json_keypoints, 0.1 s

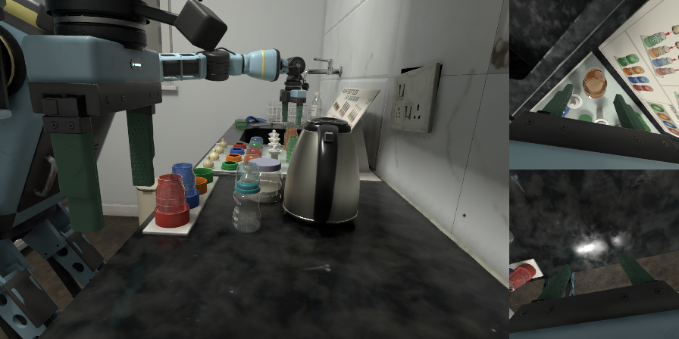R 402 -431 180, 0 1 -100, -1 -100 -1, 89. L 611 579 130, 1 0 -100, 58 -81 0, 76. Base. Camera 534 -680 276, -5 96 -27, 100 6 3
{"right": {"points": [401.5, -432.2, 299.8, 402.2, -376.4, 180.5, 401.4, -485.2, 179.2]}, "left": {"points": [609.1, 578.6, 250.0, 638.6, 540.4, 130.2, 582.8, 617.9, 129.8]}, "base": [0.0, 0.0, 0.000]}

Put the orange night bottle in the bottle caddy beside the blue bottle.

{"right": {"points": [401.7, -432.1, 299.6, 402.4, -376.3, 180.3, 401.5, -485.1, 179.0]}, "left": {"points": [611.0, 578.0, 225.0, 640.5, 539.8, 105.2, 584.7, 617.3, 104.8]}, "base": [0.1, 0.1, 0.000]}
